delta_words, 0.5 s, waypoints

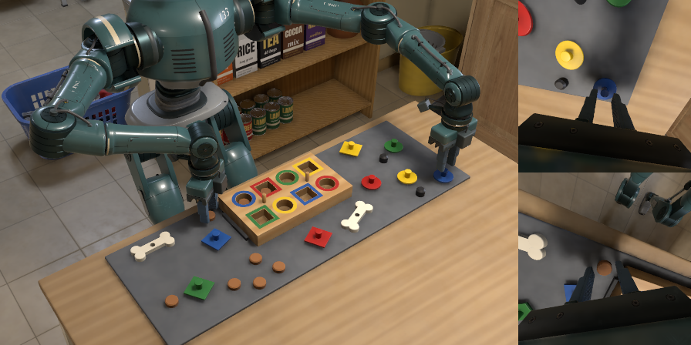R -134 1042 1086, 0 100 1, 34 -1 94, 39. L 440 1014 1215, 0 100 0, 82 0 57, 27. Base. Camera 1073, -1 65 76, 100 2 0

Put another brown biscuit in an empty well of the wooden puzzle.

R down 3 tipaway 0 L right 0 B500500500
